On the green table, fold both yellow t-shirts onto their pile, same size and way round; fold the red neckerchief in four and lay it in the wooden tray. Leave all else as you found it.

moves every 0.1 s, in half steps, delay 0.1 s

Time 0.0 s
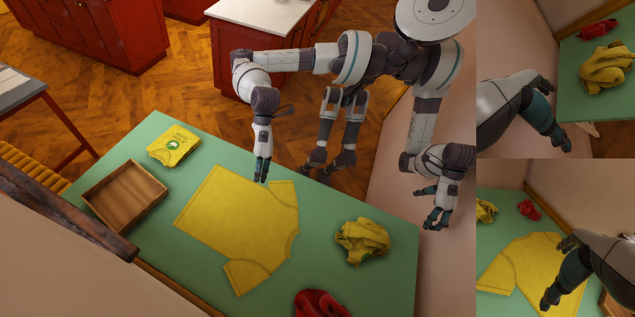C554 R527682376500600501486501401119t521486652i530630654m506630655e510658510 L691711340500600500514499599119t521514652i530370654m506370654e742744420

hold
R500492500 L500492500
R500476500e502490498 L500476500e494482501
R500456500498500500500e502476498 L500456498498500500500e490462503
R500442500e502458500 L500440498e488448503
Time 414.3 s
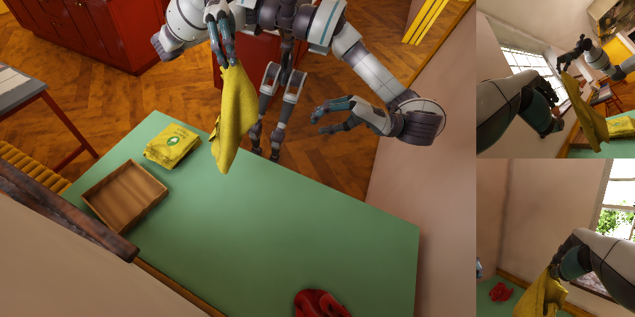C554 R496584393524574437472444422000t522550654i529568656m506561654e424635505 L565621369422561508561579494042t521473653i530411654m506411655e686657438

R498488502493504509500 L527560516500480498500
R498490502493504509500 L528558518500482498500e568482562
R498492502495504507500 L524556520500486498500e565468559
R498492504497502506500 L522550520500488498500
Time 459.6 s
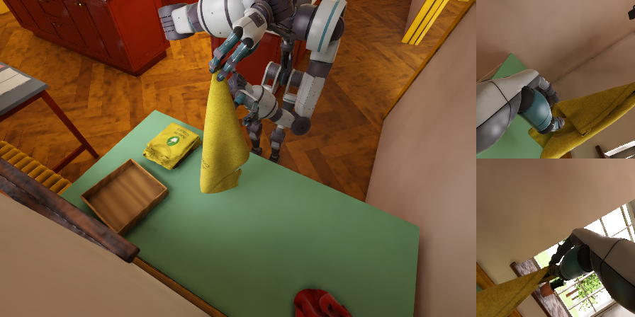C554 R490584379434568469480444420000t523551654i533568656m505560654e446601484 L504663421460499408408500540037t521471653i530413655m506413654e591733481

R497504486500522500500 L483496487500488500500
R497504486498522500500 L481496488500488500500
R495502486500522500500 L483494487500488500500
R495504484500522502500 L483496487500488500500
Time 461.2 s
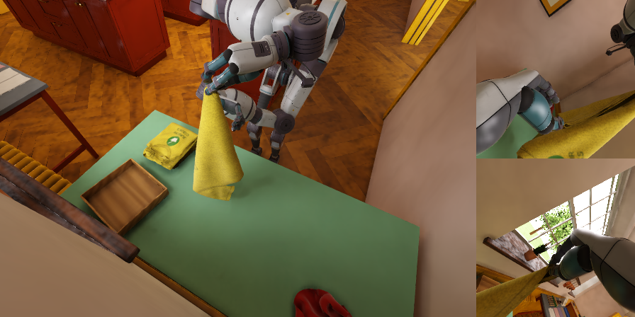C554 R485587370427568511439443445000t523551654i533568656m505560654e478575474 L491660408492500400400500508037t521471653i530413655m506413654e564719472

R500498502500502500500
R500498502
hold
hold
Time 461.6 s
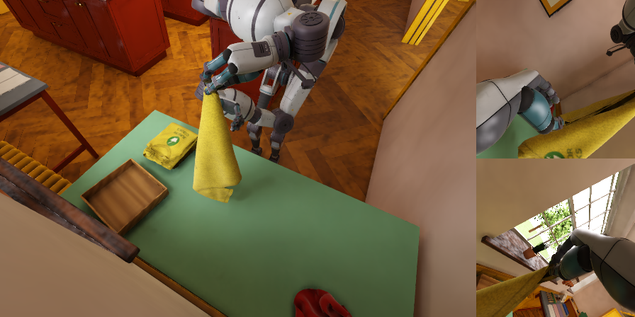C554 R485587370427568512439443445000t523551654i533568656m505560654e479574475 L491660408492500400400500508037t521471653i530413655m506413654e564719471

hold
hold
hold
hold
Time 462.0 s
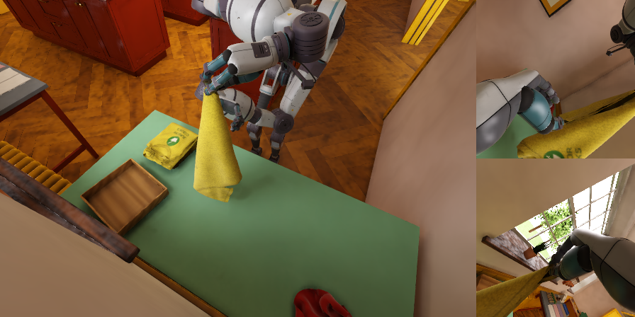C554 R485587370427568512439443445000t523551654i533568656m505560654e479575474 L491660408492500400400500508037t521471653i530413655m506413654e564719471

hold
hold
hold
hold
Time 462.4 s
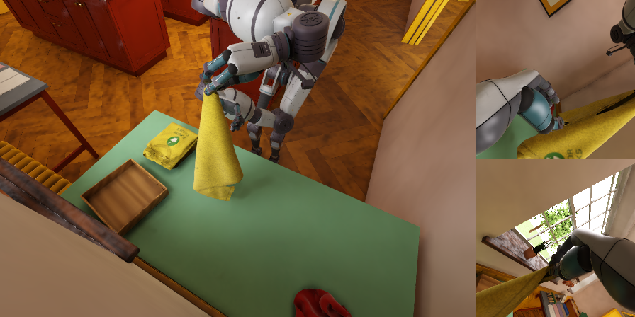C554 R485587370427568512439443445000t523551654i533568656m505560654e479575475 L491660408492500400400500508037t521471653i530413655m506413654e564719471

hold
hold
hold
hold
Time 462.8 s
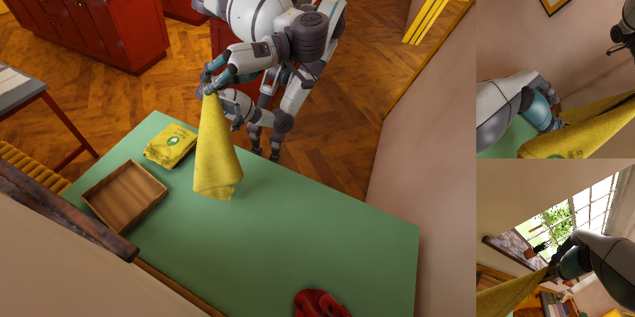C554 R485587370427568512439443445000t523551654i533568656m505560654e479575475 L491660408492500400400500508037t521471653i530413655m506413654e564719471

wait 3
L499500494
L497500486
L496502478e499490488
L494502472e500488480
L495502468e502486476
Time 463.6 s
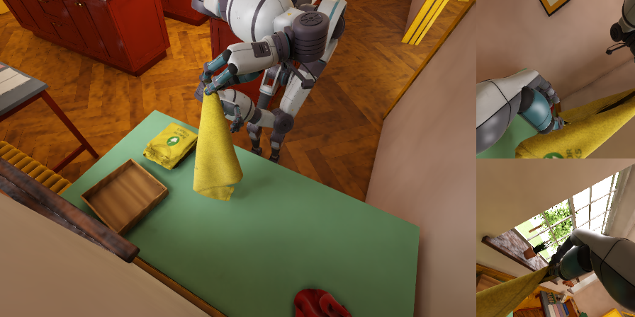C554 R485587370427568512439443445000t523551654i533568656m505560654e479574475 L491660405492500400400500508037t521471653i530413655m506413654e564718469

L495504468500500500500e502488478
L495500470e502486476
L495500470e502486476
L495502470500500500500e502486476
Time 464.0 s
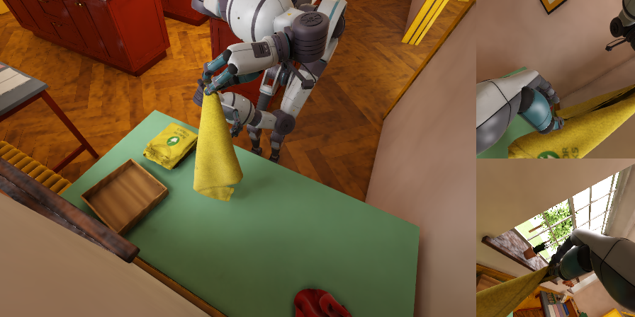C554 R485587370427568512439443445000t523551654i533568656m505560654e479575474 L489661399492500400400500508037t521471653i530413655m506413654e564715464

L497500468e502484478
L497500468e500486482
L497500468e499490486
L497500468
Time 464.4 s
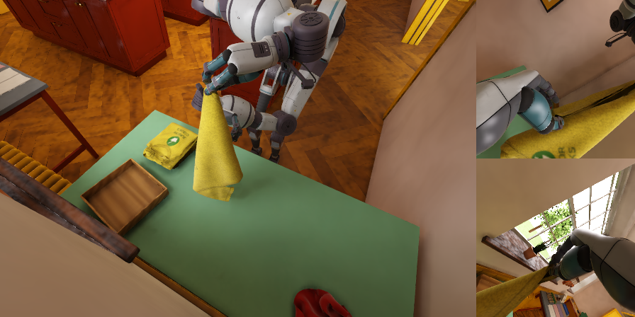C554 R485587370427568512439443445000t523551654i533568656m505560654e479574475 L489661392493499400400500507037t521471653i530413655m506413654e565712461

L497498470
L498498476
L498500482
hold
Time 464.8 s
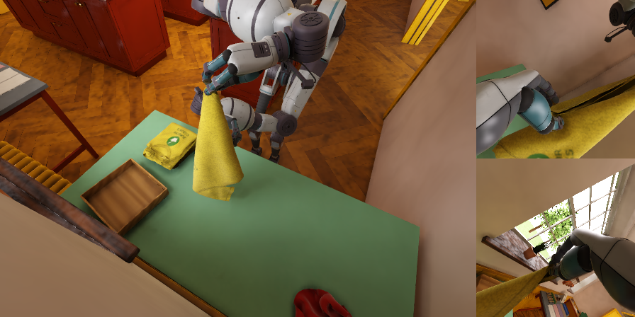C554 R485587370427568512439443445000t523551654i533568656m505560654e479574475 L488661387492499400400500508037t521471653i530413655m506413654e564711459

L500500496
hold
hold
hold
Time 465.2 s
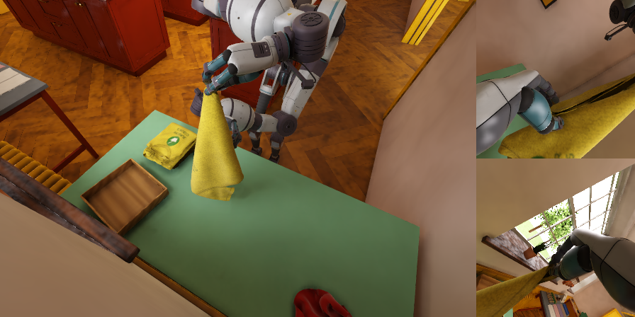C554 R485587370427568512439443445000t523551654i533568656m505560654e479574475 L488661386492500400400500508037t521471653i530413655m506413654e564711459

hold
hold
hold
hold
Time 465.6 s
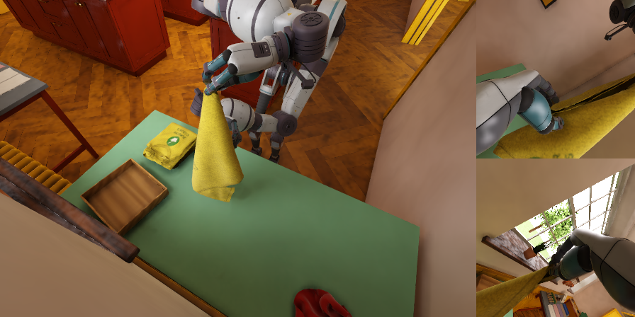C554 R485587370427568512439443445000t523551654i533568656m505560654e479574475 L488661386492500400400500508037t521471653i530413655m506413654e564711459

hold
hold
hold
hold
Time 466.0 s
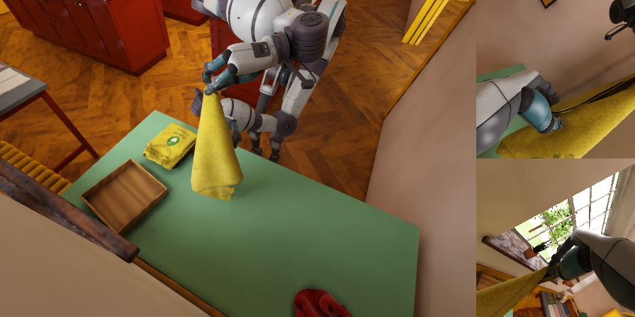C554 R485587370427568512439443445000t523551654i533568656m505560654e479574475 L488661386492500400400500508037t521471653i530413655m506413654e564711459

hold
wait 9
L502500502t500497500i500503500m500502500
L504500502t500494500i500506500m500504500
L504500502i500506500m500504500
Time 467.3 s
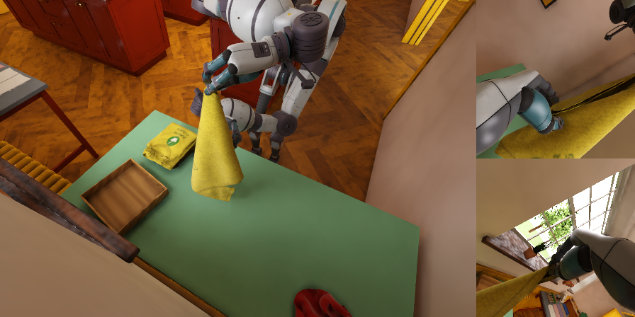C554 R485587370427568512439443445000t523551654i533568656m505560654e479574475 L488661386492500400400500508035t521470653i530415655m506414654e564711459

L504500502t500495500i500506500m500504500
L504500502t500496500i500506500m500504500
L506500503t500496500i500506500m500504500
Lt500496500i500506500m500504500
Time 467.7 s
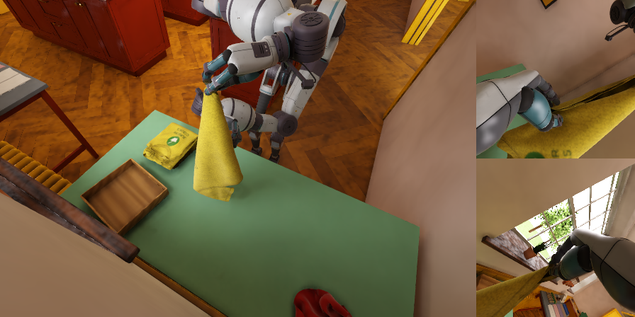C554 R485587370427568512439443445000t523551654i533568656m505560654e479574475 L489661386492500400400500508022t521463653i530422655m506420654e565712459

L504500502t500496500i500506500m500505500e497508512
Lt500496500i500507499
L502500502t500496500i500507499m500505500
Lt500495500i500506500m500505500
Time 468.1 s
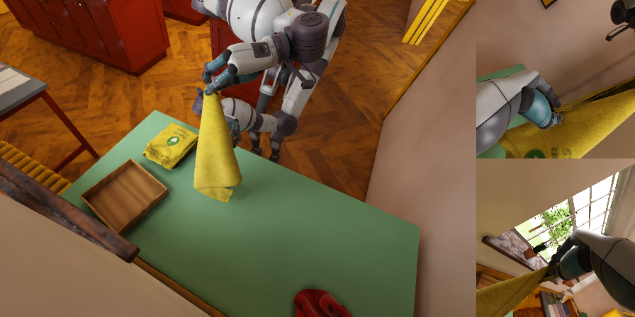C554 R485587370427568512439443445000t523551654i533568656m505560654e479574475 L490661387492500400400500508010t522458653i530430655m506425654e565713461

Lt500495500i500504500m500505500
Lt500495500i500505500m500505500
Lt500495500i500506499m500505500
Lt500494500m500505500
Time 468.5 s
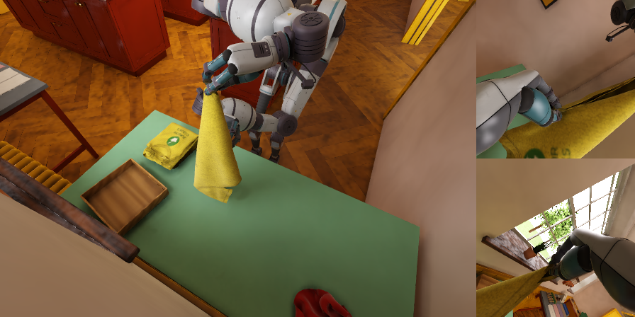C554 R485587370427568512439443445000t523551654i533568656m505560654e479574475 L490661387492500400400500508001t522454654i530435655m506431654e565713461

Lt500493499m500505500
Lt500497499i500503499m500505500
Lm500505500
Lt501486496i499509497m500502498
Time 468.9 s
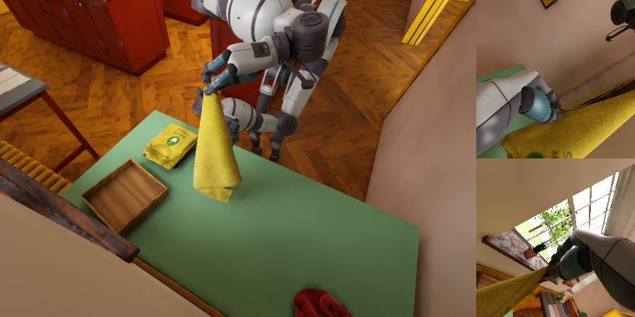C554 R485587370427568512439443445000t523551654i533568656m505560654e479574475 L490661387492500400400500508000t521454654i530435655m506436655e565713461

Lt502477493i499514495m500504497
Lt503470489i498519492m500505496
hold
Lm501506497
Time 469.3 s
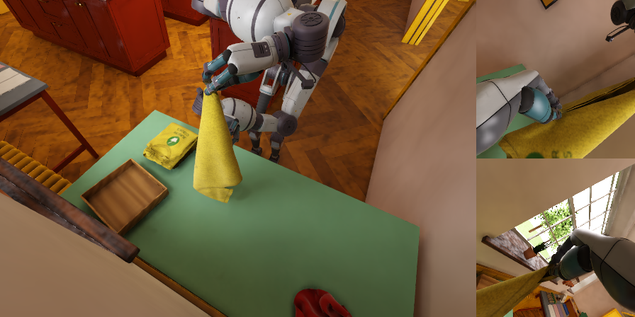C554 R485587370427568512439443445000t523551654i533568656m505560654e479574475 L490661387492500400400500508000t520452654i527435655m505437654e565713461

hold
hold
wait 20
R500500502500496500500 L506500503498506500500e511512509
R499500506500490500500 L517498509498512500500e526526520
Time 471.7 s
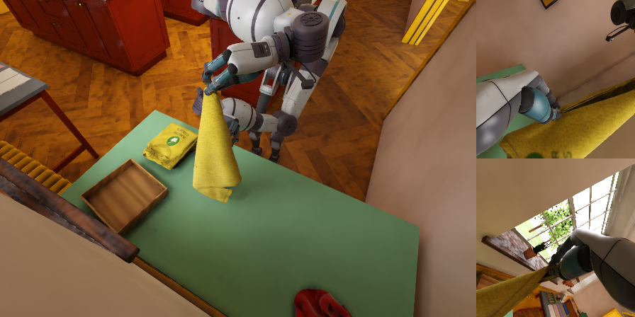C554 R485587370427568512439443445000t523551654i533568656m505560654e479574475 L490661387492499400400500508000t520452654i525435655m506437654e566714461

R497500510500484500500 L529498513496520502500e547542530
R497498514500478500500 L538494517492526503500e568542522
R497500516500476500500 L542496518492528501500
R499500516500476500500 L541494514492530501500
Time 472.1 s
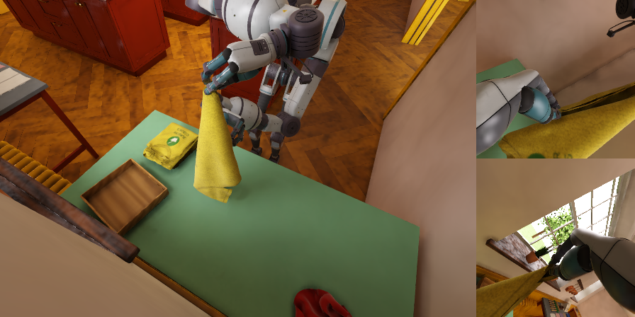C554 R485587371426567503446443438000t523551654i533568656m505560654e469573480 L495660389478496403403499523000t520452654i525435655m506437654e578721466

R499502514500478500500 L541494508492530503500
R495504514500476500500 L539494505492530503500
R495502516502476500500 L538492501492530503500e597510485
R494502519502476500500 L538492499492530505500e599504483
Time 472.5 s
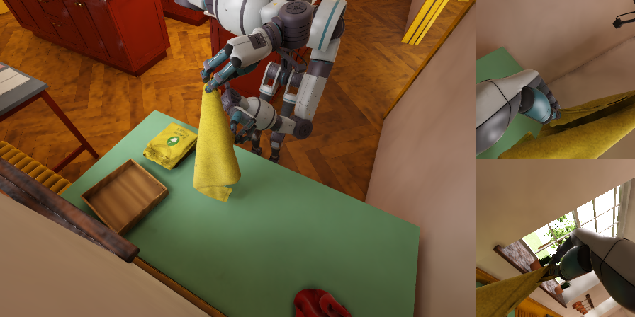C554 R484588374426567490458443430000t523551654i533568656m505560654e459574486 L503659391458492410409499542000t520452654i525435655m506437654e596725465

R496500518500476498500 L540490497492528505500
R498502518500476498500e449500539 L540490497492528505500
R496504518500476500500 L540488495492530505500
R496502520500476500500 L539488493495530507500
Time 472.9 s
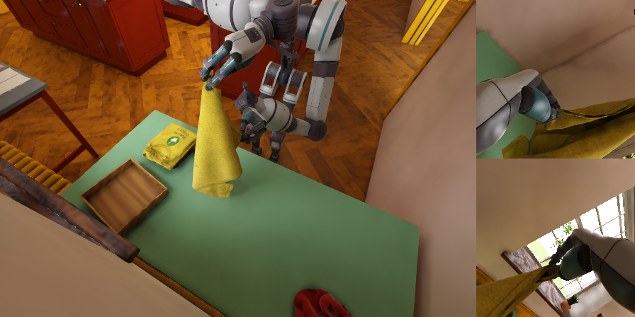C554 R484588377429567478470443424000t523551654i533568656m505560654e449573493 L509656391441486420419499559000t520452654i525435655m506437654e616724462

R494506521500476498500 L539490491495530507500
R494502521500476498500 L539488489492530505500
R494502523500476500500 L539486485492530505500
R496502522502478500500 L539486485494530505500
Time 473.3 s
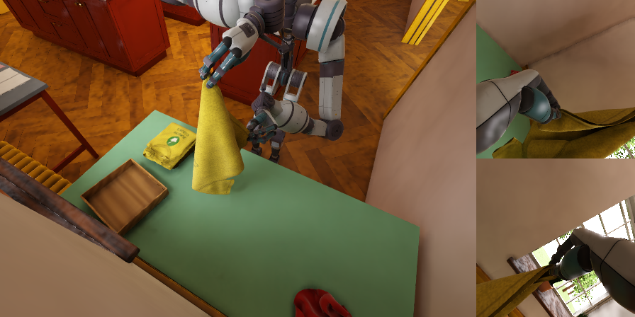C554 R483589380434567467483443420000t523551654i533568656m505560654e439576501 L516654390427480435434499575000t520452654i525435655m506437654e637720459

R498502518502482500500e463506537 L533488485494524505500
R497500514500486498500e476504526 L525490488496518502500
Re483502518 Le537480489
R498502502500496498500 L504500498500504500500
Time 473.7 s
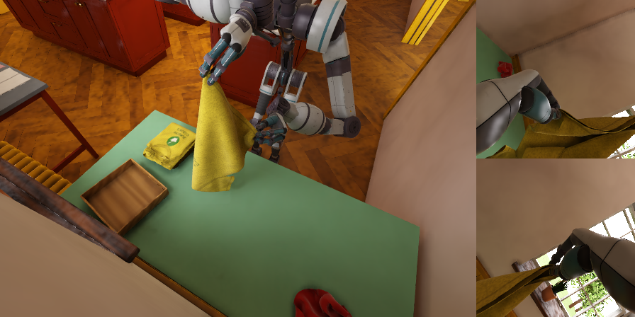C554 R483589384438567459492443418000t523551654i533568656m505560654e433578506 L522652387418476447446500584000t520452654i525435655m506437654e651714457

hold
hold
hold
R500498500
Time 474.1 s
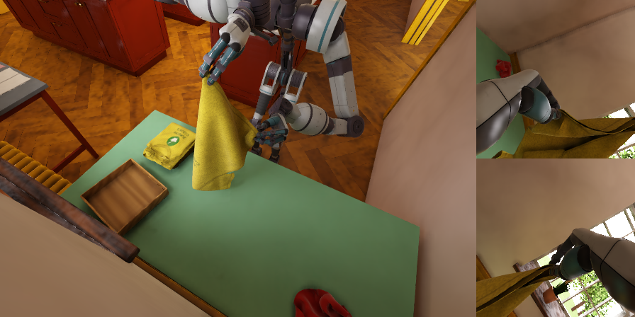C554 R483589384439567459493443418000t523551654i533568656m505560654e433578507 L522652387418476448446500584000t520452654i525435655m506437654e651713457

hold
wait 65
R501500506500496500500 L508496495500506500500
R499500510500490500500 L515490491500512500500
R500500518500482500500 L525484484500520500500
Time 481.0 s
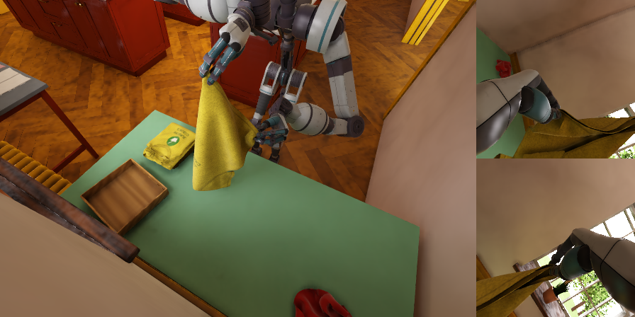C554 R483590384439567458494443418000t523551654i533568656m505560654e431578508 L523651387417476450448500586000t520452654i525435655m506437654e655711456

R500502522500478500500 L530480481498526500500
R498502524500474500500 L534476479498530500500
R498502522500474500500e460516550 L534476477500530500500
R498502522500474500500 L532476477500530498500
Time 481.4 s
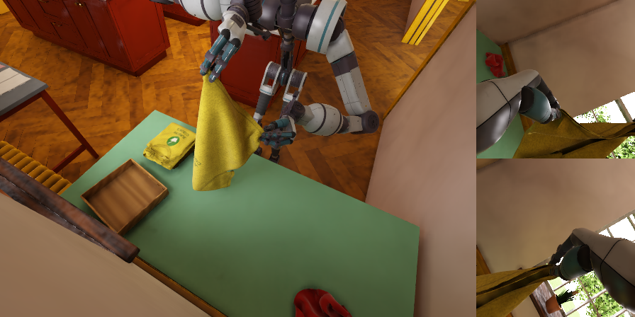C554 R483590388446567449507443418000t523551654i533568656m505560654e424582516 L528647384410475465464500593000t520452654i525435655m506437654e671698453

R500502522500474500500 L532476479500530498500
R500502520500474500500 L532476479500530500500e571414490
R500502520500474500500 L528476481500530500500e567408488
R500504518500474498500 L526476482500528498500e557410489
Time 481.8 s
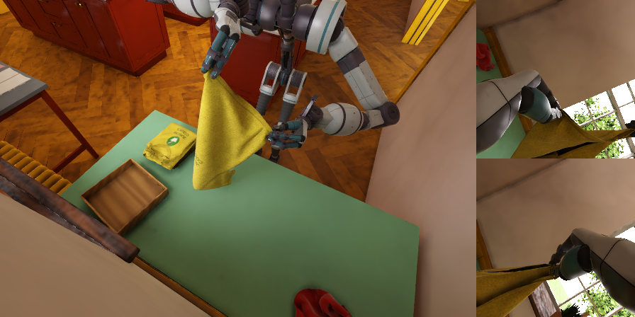C554 R483590392455567440522443421000t523551654i533568656m505560654e418585525 L534643380404475484484500599000t520452654i525435655m506437654e685682451

R502504518500474498500 L526476482500528498500e547420492
R501504516502480496500 L525476482495524494500e539426493
R501502514501486492500 L523476482491520489500e535426491
R503500512501492488500 L521472484486516483500e533418489
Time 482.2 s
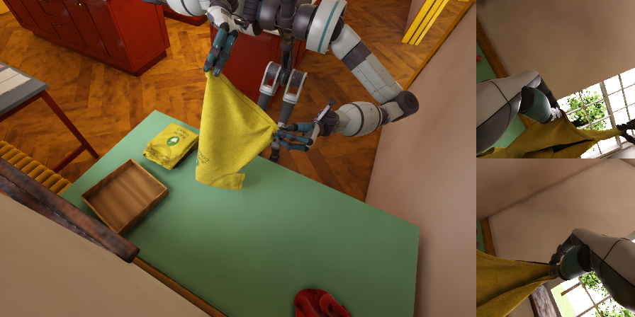C554 R484591395466568435532443424000t523551654i533568656m505560654e413588532 L539638378403477502501502600000t520452654i525435655m506437654e693667449

R503506512501498486500 L521474488486514479500e529416489
R503504512501500484500 L519472488484512477500e527418492
R505504512501500484500 L517472490482512477500e524426494
R503502510501500484500 L517472490482510479500e518436496
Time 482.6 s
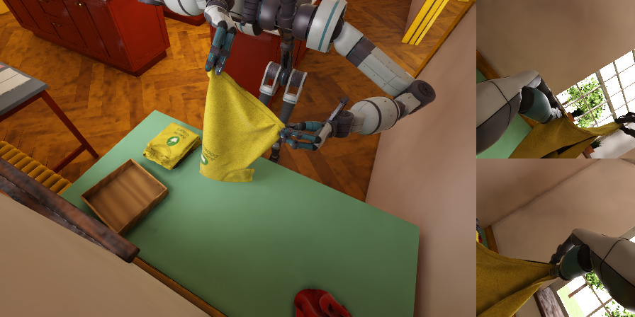C554 R485592397474571434528440425000t523551654i533568656m505560654e412591534 L542633375401492513512511599000t520452654i525435655m506437654e699652448

R503504510501500484500 L517472492484510479500
R503502510501500484500 L517470492484510477500
R503506512501500484500 L517472492484512477500e510450497
R503504512501502484500 L517470492482512477500
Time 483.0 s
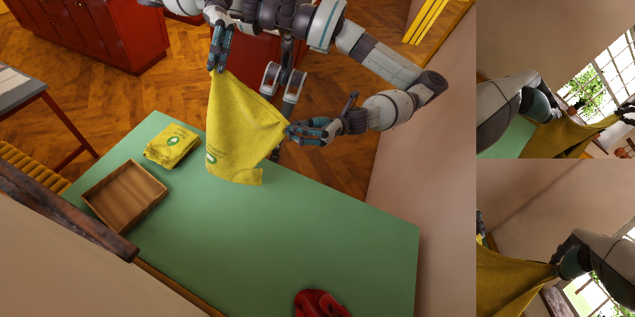C554 R486593399482573434521438425000t523551654i533568656m505560654e410594536 L546629374402508520521520596000t520452654i525435655m506437654e701641447

R503504510501502484500 L516472495482512479500
R503502510501500486500 L516470495482510479500
R503504510501500486500 L514474495484510479500
R503506512501500484500 L514470495484512477500
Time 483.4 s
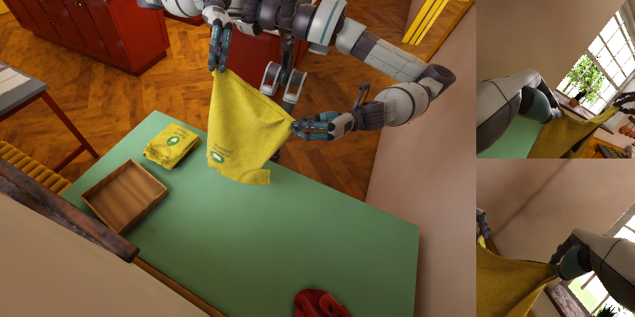C554 R487593401490575435514436424000t523551654i533568656m505560654e409597537 L549624373406525525532527591000t520452654i525435655m506437654e701636446

R503506512501500484500 L514472497484510477500
R505506512503502486500 L516470497480508480500
R507506511503504488500 L514472499478504482500
R509506513503506490500 L516472501477502484500
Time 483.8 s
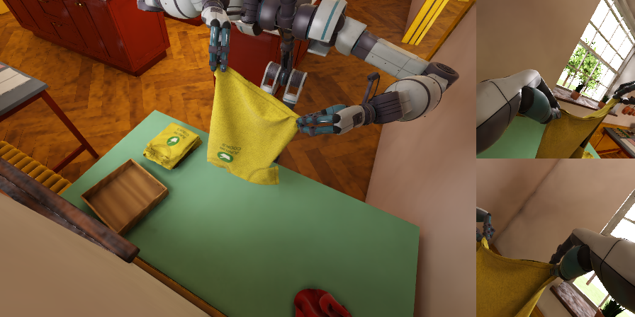C554 R488595404497577436507436423000t523551654i533568656m505560654e408599538 L552619373413541527542533585000t520452654i525435655m506437654e700633445

R509508513501508492500e502494500 L514472503477500484500
R509506513503508492500e500494498 L514470503477498484500e504478504
R511508513503508492500e500498498 L514472505475498484500
R509506513503508492500 L516470505475498486500
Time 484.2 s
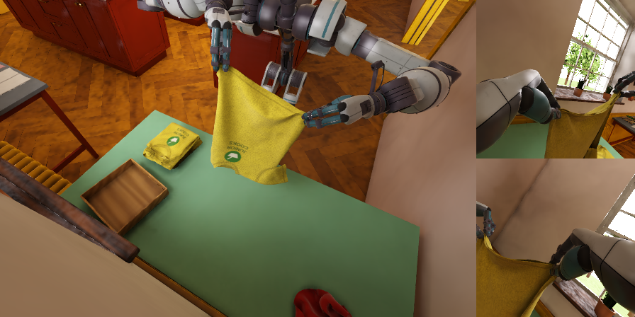C554 R490596406499578437499437422000t523551654i533568656m505560654e408599538 L555614373418554519546541579000t520452654i525435655m506437654e701629446

R511510513503508492500 L514474505475498484500
R511508513503508492500 L514472505475498484500
R511508513503508492500 L515472507475498484500
R511508513503508494500 L515474509477500486500
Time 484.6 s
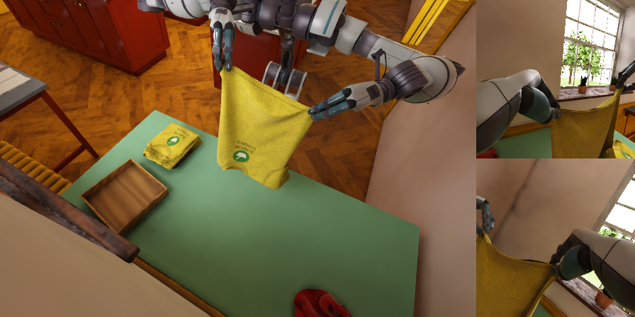C554 R492598409500579439491439421000t523551654i533568656m505560654e409599537 L558609373424565508550550571000t520451654i525435655m506437654e702627447

R513508513503506494500 L515474511477500484500
R513508513503506492500 L515472511477498484500
R513510513503508492500 L515472509475498484500
R511508511501508494500 L511478509479500488500
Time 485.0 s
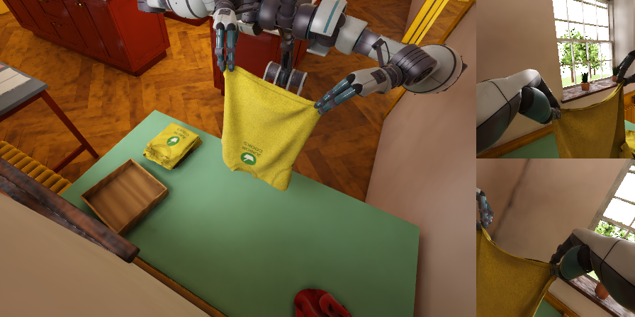C554 R495600412502580441484442421000t523551654i533568656m505560654e409599535 L562604374432573495555555563000t520452654i525435655m506437654e703625447

R509506509502504496500 L508484505485500491500
hold
hold
R500500500
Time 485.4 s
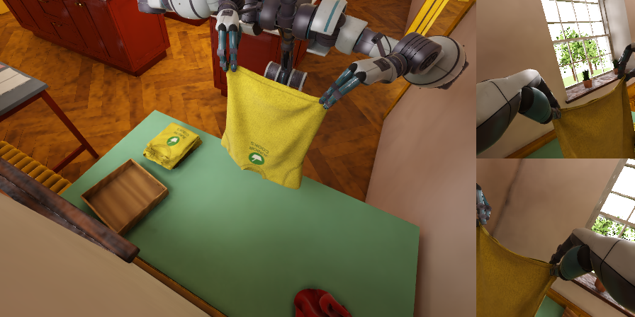C554 R496601413502581441480443421000t523551654i533568656m505560654e410599534 L563601375436576489558557558000t520451654i525435655m506437654e703624448

hold
hold
hold
L500498502
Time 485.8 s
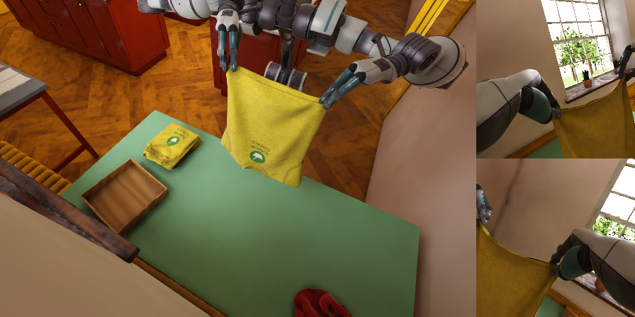C554 R496601413502581441480443420000t523551654i533568656m505560654e410599534 L563601375436576489558557558000t520452654i525435655m506437654e703624448

hold
R500500500500500498500
hold
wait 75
R505500512502502498500 L507500511500498498500
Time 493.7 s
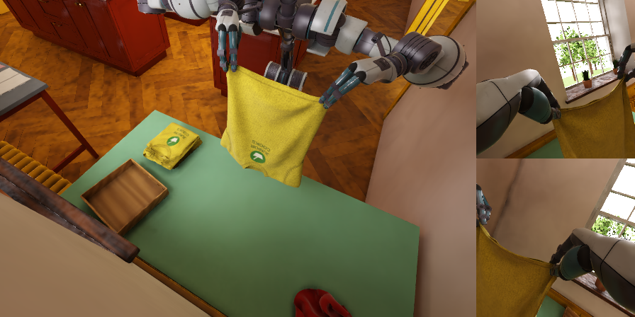C554 R496601413503581441480443420000t523551654i533568656m505560654e410599534 L563601375436576489558557558000t520452654i525435655m506437654e703624448

R512500525e497488510 L514500525499496494500
R522500542506500495500 L524500542499492490500
R529502554507500493500 L531502554501490488500
R531504559509500491500 L533502559501490486500
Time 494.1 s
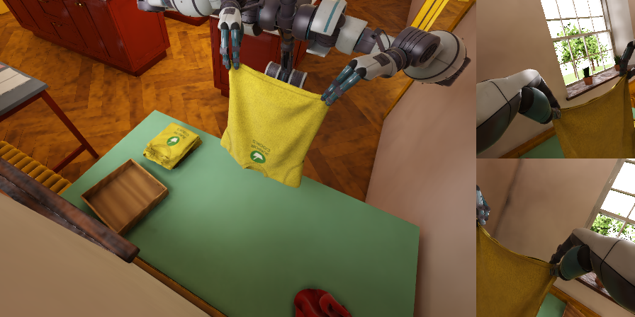C554 R500601420505582444477446419000t523551654i533568656m505560654e409597536 L567601382441579486558554561000t520452654i525435655m506437654e708622453

R529508558509502489500 L533506557503490486500
R525510554509502489500e499486514 L531510554503492486500
R527512552509500491500 L531512552503492486500
R527514554513502493500 L531514554507494485500
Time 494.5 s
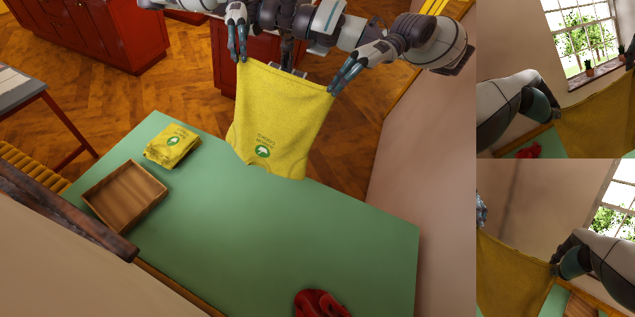C554 R506603432510585448473452417000t523551654i533568656m505560654e409596539 L574603393449584483558548565000t520452654i525435655m506437654e714617462

R531518558520502494500 L533516557513494485500
R531524558522504496500 L533522555515496485500
R529528552522504496500e509476491 L533528551515496485500
R524534542522504496500e507482491 L526534540515496485500e510494519
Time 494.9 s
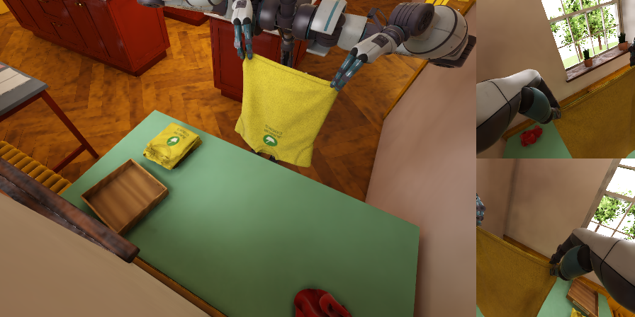C554 R512608443513590459470464412000t523551654i533568656m505560654e410593538 L581608404458590489560537571000t520452654i525435655m506437654e718614470

R517536531520504496500e507488489 L519536528515498485500e503500506
R510548517516502499500e503506488 L510546517511498487500e502508502
R503548508510502499500e501512490 L505548508507500491500e505496512
R502554504508500499500e497520492 L502554504503500494500e508492517
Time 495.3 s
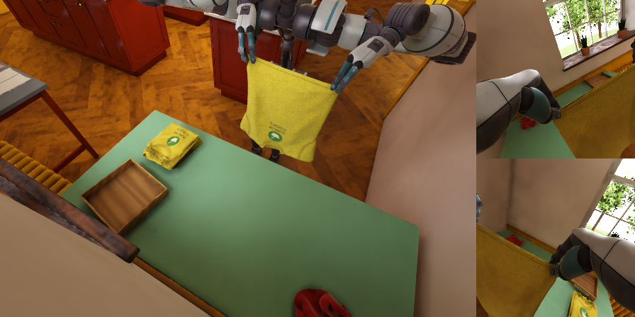C554 R514617448513594468467474409000t523551654i533568656m505560654e411592536 L584617409466594495561526574000t520452654i525435655m506437654e719614472

R503558506506500501500 L502560504503500494500e510490519
R503568506506500501500 L503568506501498494500e506492518
R502568504506500501500 L502570502501498494500e505492516
R500562500506502499500 L500562502502500496500e505494514
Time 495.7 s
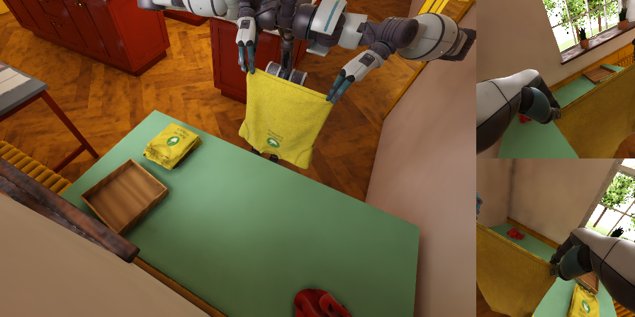C554 R515630450513595472467478408000t523551654i533568656m505560654e410598534 L585630410470595496562523575000t520452654i525435655m506437654e721612476

R500546498504502500500 L500546500502500498500e501500506
R500526500 L502524500e500500504
L500508500
hold
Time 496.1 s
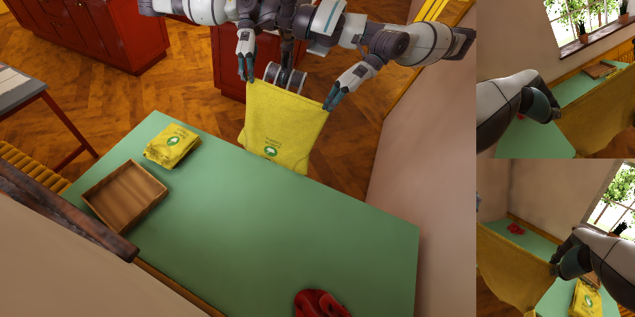C554 R515636449513596474466479408000t523551654i533568656m505560654e410601533 L585636409471596497562521575000t520452654i525435655m506437654e721612477

hold
hold
hold
hold
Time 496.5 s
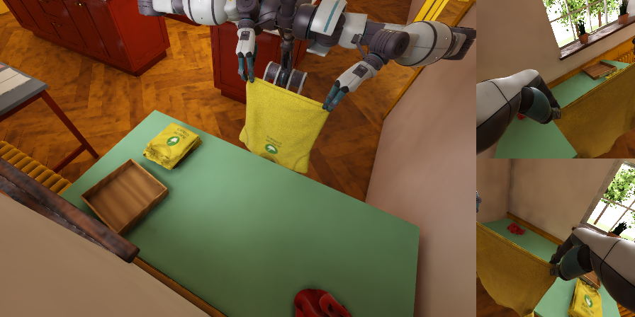C554 R515636449513596474466479408000t523551654i533568656m505560654e410601533 L585636410471596497562521575000t520452654i525435655m506437654e721612477

R500500500
hold
hold
hold
